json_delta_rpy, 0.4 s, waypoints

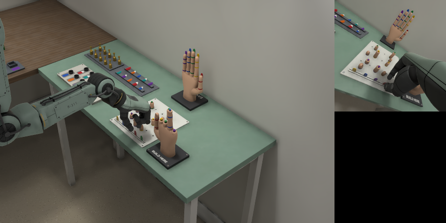R 481 129 48, 0 0 -100, 99 12 0, 4, tips 20 39 148, 21 71 150, 8 53 89, -14 48 79. Base. Camera 75 -1067 1066, 32 73 -60, 91 -41 0

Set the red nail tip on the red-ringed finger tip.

{"arm": {"position": {"x": -0.1, "y": -0.5, "z": 0.1}, "rotation": {"roll": -0.1, "pitch": -0.1, "yaw": -0.1}, "thumb": {"thumb_x": 0.0, "thumb_y": 0.3, "thumb_z": 0.2}, "index": {"index_x": -0.7, "index_y": 1.8, "index_z": 0.7}, "middle": {"middle_x": 0.0, "middle_y": 0.0, "middle_z": 1.5}, "ring": {"ring_x": 0.0, "ring_y": -0.3, "ring_z": 1.4}}}
